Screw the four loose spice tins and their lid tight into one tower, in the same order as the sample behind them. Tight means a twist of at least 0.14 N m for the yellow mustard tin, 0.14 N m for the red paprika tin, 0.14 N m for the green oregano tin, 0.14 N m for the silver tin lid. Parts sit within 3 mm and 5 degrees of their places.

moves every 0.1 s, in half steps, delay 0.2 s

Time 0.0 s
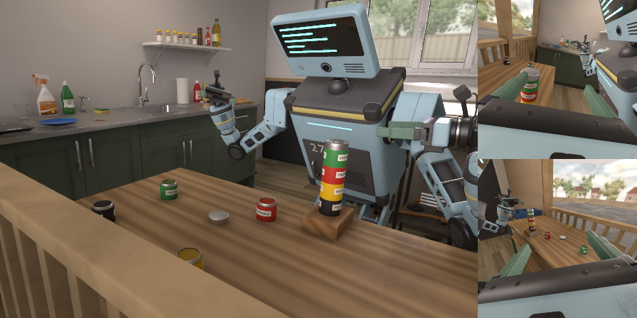C517 R482528550516507402405473483110e502595618 L586532429420507559559500581110e653597425

hold
R500494500 L500494500e511492499
R502482501e498484499 L502482501e525474498
R502466501e498470499 L502466501499500502500e535454499
R502454501499500502500e497456500 L502452501e535440496
R500444500e493448502 L502442501e531432492
R500446500e493450502 L502446501e524438494
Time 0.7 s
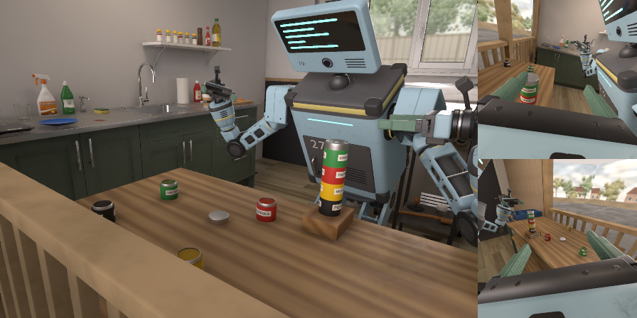C517 R483522551516506402405473483110e501591618 L586526429419507559559501581110e657592424

R500456500e499456502 L500456500e518448500
R500462500e503462500 L500460500e516452503
R500462500e504462498 L500462500500500500500e514450505
R500460500e504460498 L500462500e517448504
R498466499e507462498 L498468499e521450510
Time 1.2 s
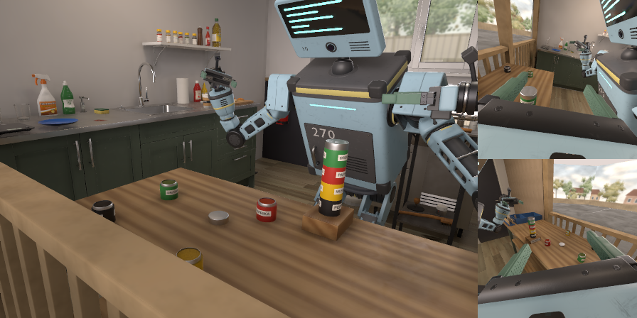C517 R483509551516506401405472483110e500578618 L586513429419507559559501581110e663576423

R497482497501500498500e513474498 L498482499501500498500e522460514
R497498497 L498498499e516480509
Le509496502
hold
R502496501
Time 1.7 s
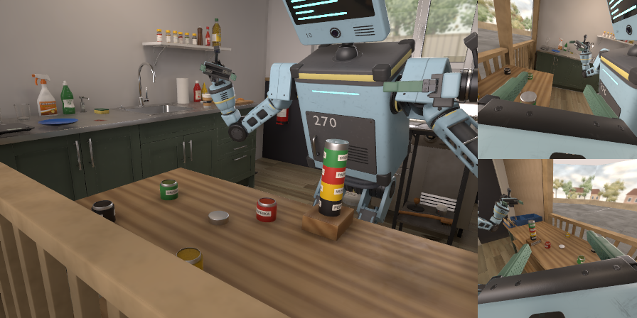C517 R482504550516506402405473483110e502571618 L586508429419507559559500581110e668565426

hold
B502501499
B512504497
B527510493
B540515490
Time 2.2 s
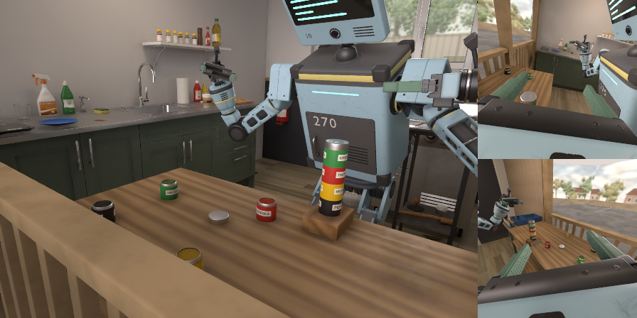C517 R482504550516506401405473483110e502571618 L586508429419507559559501581110e669565425

B548518488
B549518487
B544516488
R501498506500500500500 B534512491
B519507495
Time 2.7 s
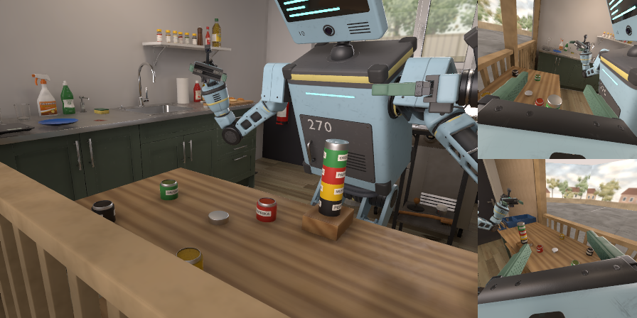C517 R472504533512507401405473487110e496571602 L571508407422507562562500578110e655565403

hold
hold
hold
hold
hold
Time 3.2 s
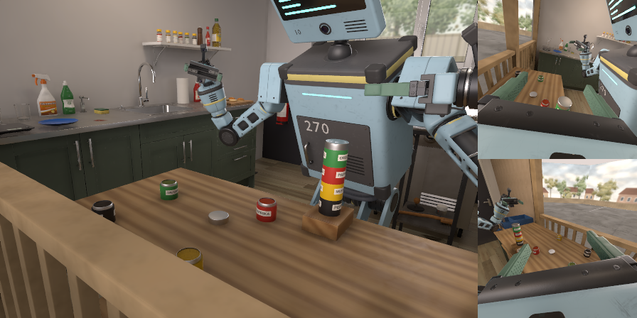C517 R470504529511506401404473488110e493571594 L567508401423507563563501577110e648565393

hold
R502500501
hold
hold
L498500499
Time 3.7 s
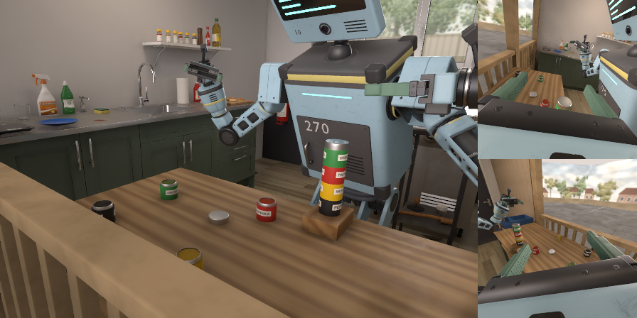C517 R469504528511507401404473488110e493571595 L566508401423507563563501577110e649565393

R495508491 L490508497498498499500
R487520475501504498500 L475520493497496498500
R476534456505506496497 L453536486496492495496
R467542441506508495500 L433552478495488491500
R462552432506508495497 L420562476493486489497
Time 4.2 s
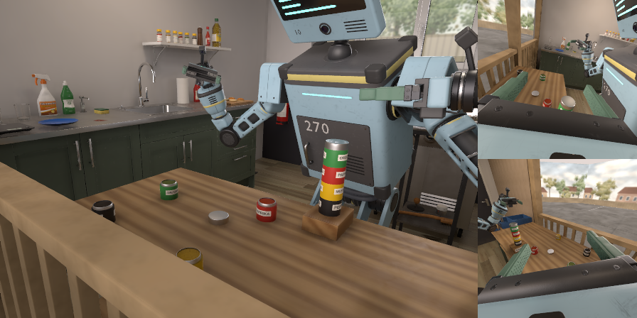C517 R467507524509507401404474489110e493572594 L562511400422509561562501579110e648565393

R457560426506510495500 L411568474491486488500
R454564419506510495497 L408572472491484488497
R453564418506512495500 L408572472493484487500
R453564418508512493500 L408572472493484487497
R453564418508512493500 L408572472493484487500e445510503
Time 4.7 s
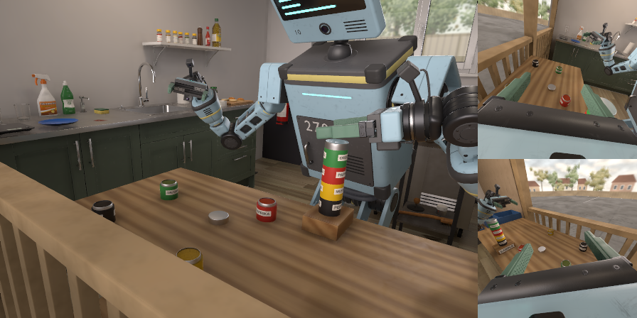C517 R456522505502513401402479495102e494574592 L540529393416522550551500586100e641566392

R453564418508510493495 L408574472494484488497e441512505
R453564418505510494500 L407574470495482486500e439508503
R454564419505512494500e482514448 L407574470494482485497
R454562419506512492500e484514442 L408570472494484485500
R454562419506512492495 L410572473495484486497
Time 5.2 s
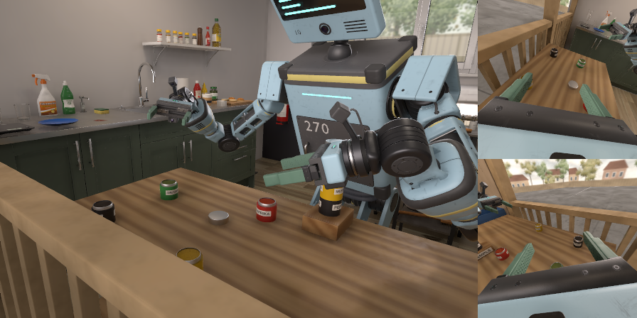C517 R444539483494519402401485503097e489574584 L516550385414536536538500592091e626568392

R454564419505512494500 L408572472495482486500
R455564417505510494500 L412572472497484485500
R455562417506510492500 L418566475497486488500
R454562419505512491495 L430556479497486490496
R454562419503512492500 L444544484497488490500
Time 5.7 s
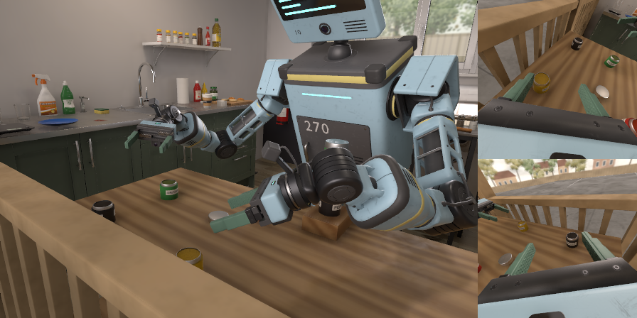C517 R432556461486524404401491512092e485577567 L492569377415548522526500597088e607567395

R457558421503510492500e498500418 L465528490
R460552428503510492500e499496420 L484512495500496497500
R467544439502508494497
R472536451501506496500
R482524468501504496500
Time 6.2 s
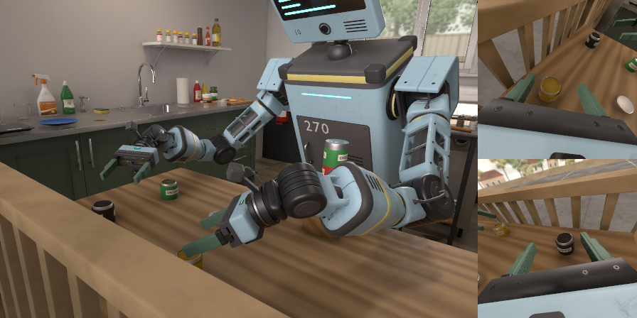C517 R420572440479528406402498521084e483577546 L482578374417553516519500598084e596565397

R491512485
R498502496500502500500
hold
hold
hold
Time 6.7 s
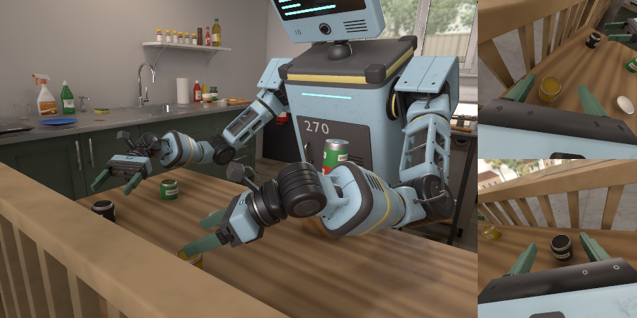C517 R417576434478529407403500523084e483576538 L482578374417553516518500598084e596565397

R499500502
L499500502e511482483
Le518468471
L500498500500502500500e517464468
L500500503e515466471
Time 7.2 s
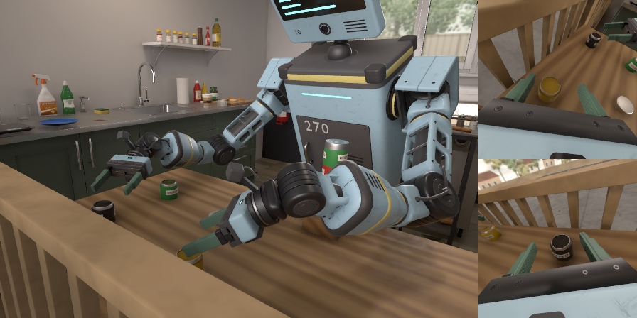C517 R417576435477529407403500524084e483576538 L482578374417554515518500598084e597563396

L499500504e512464474
Le510462477
L500500503e509462479
L500502503e506462479
Le505462481
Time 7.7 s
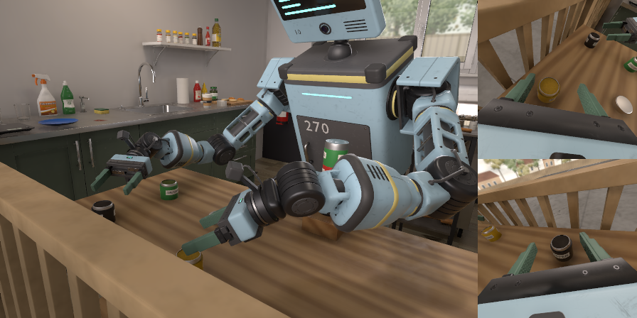C517 R417576435477529407403500524084e483576538 L482578374417553516519500598084e600553389

L500502503500502500500e502462484
Le501462486
L499500502e499462489
L500502503501500498500e497462490
Le497460490
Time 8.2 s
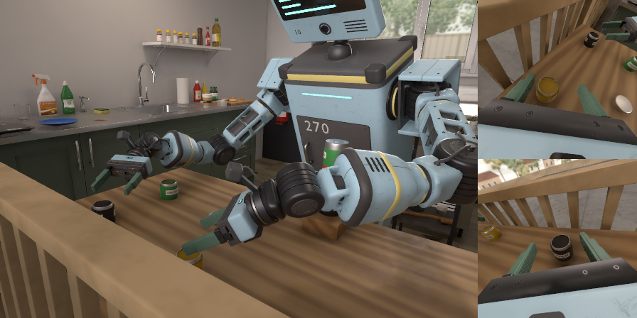C517 R417576435477529407403500524084e483576538 L482578374417553516519500598084e602543384

hold
hold
hold
hold
hold
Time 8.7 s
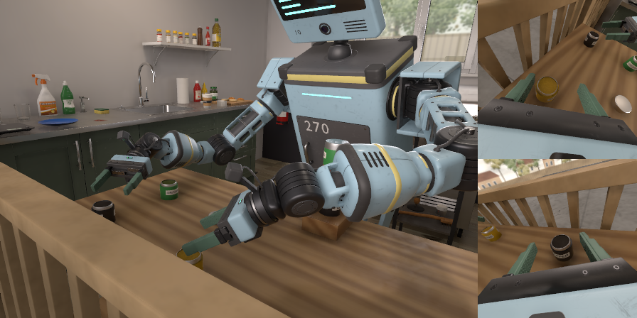C517 R417576435477529407403500524084e483576538 L482578374417553516518500598084e601536382

Re493494509
R497500500e479482524
Re469474534
R498500503e469470534
R499498502500502500500e470466532
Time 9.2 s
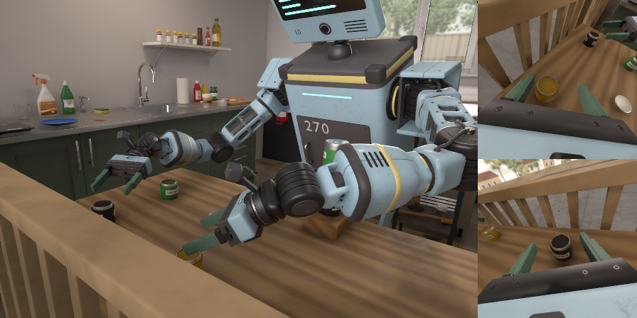C517 R417576434478529407403500524084e481574541 L482578374417553516518500598084e601536382

R499496502e471464528
R499502502e473464525 L500502500
Re474462520
R498498503502500501500e475462519
R499498502e478462516
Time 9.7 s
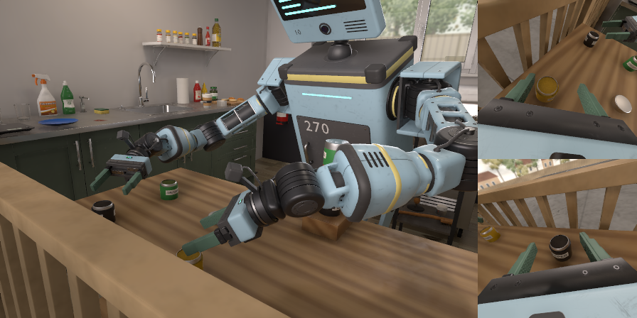C517 R417576434477529407403500524084e473565549 L482578374417553516518500598084e601536382

Re479462511
R499500502e480462510
R499500502e483462509
R499498502499500502500e484464505
Re486466502
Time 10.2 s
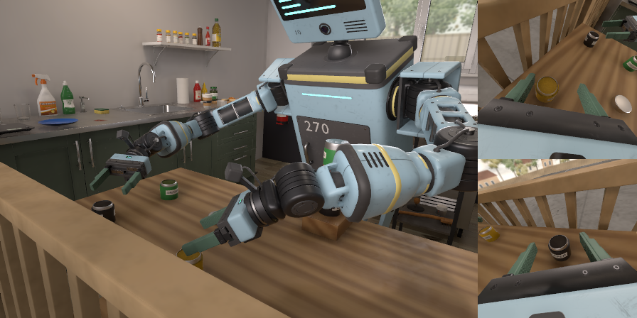C517 R417576435477530407403500524084e467555553 L482578374417553516518500598084e601536382

R500498500e489470501
R498498499e490476500
hold
hold
hold
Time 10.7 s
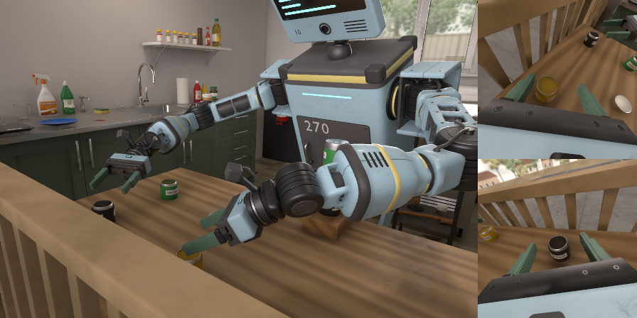C517 R417576435477529407403500524084e463546553 L482578374417553516518500598084e601536382

hold
hold
R501514493 L496516495
R501532483 L492532491
R499550469 L483552486
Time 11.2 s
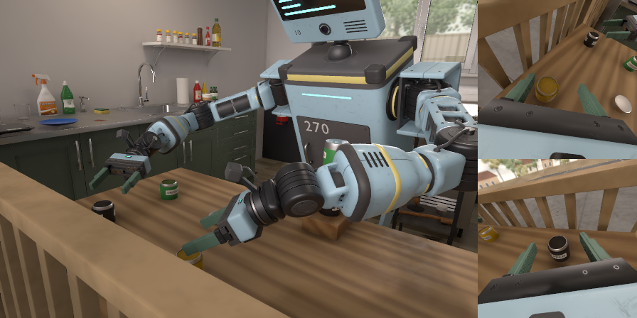C517 R417576435477529407403500524084e463546553 L482578374417553516518500598084e601536382

R495558461 L475560483
R495548461 L473554492
R494528465500500500500 L476534499
R496508479 L484514501
R499504494 L494506501500500500500
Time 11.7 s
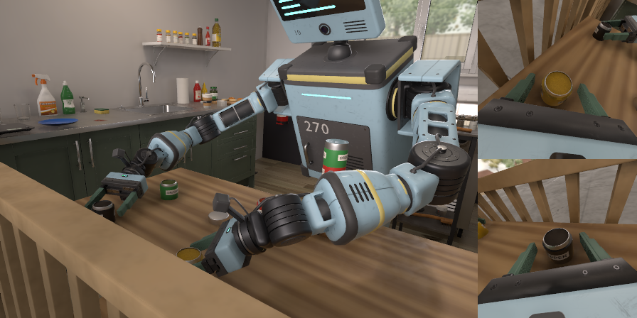C517 R415588426477529407403500524084e468557542 L477591371417554516519500598084e593545388

L500500500
R500500500500500500460 L500500500500500500460
R500500500500500500460 L500500500500500500460
R500500500500500500460 L500500500500500500464
hold
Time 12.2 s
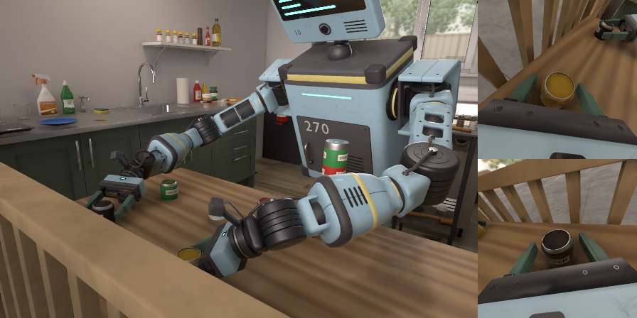C517 R415589424477529407403500524074e469558538 L476592371417554516519500598070e591547390

hold
hold
hold
hold
R506482499500496500500 L504484501
